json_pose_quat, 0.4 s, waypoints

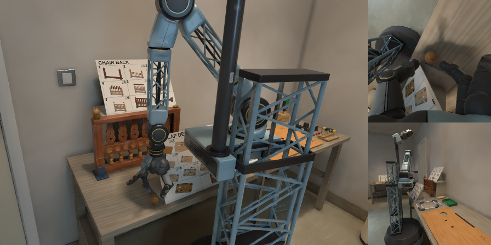R 123 372 814, 0 -1 -100, 79 62 -1, 49, tips 0 -38 176, 30 122 160, 0 35 178, -30 125 157. Base. Camera -726 640 1469, 85 -38 -35, -39 -92 6
{"arm": {"position": [0.123, 0.372, 0.814], "rotation": [0.000, -0.438, -0.899, 0.003], "gripper": 0.049, "thumb": [0.000, -0.038, 0.176], "index": [0.030, 0.122, 0.160], "middle": [0.000, 0.035, 0.178], "ring": [-0.030, 0.125, 0.157]}, "base": [0.000, 0.000, 0.000]}

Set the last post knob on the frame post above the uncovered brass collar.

{"arm": {"position": [0.125, 0.375, 0.773], "rotation": [0.000, -0.438, -0.899, 0.004], "gripper": 0.050, "index": [0.030, 0.126, 0.156], "middle": [0.000, 0.036, 0.178]}}
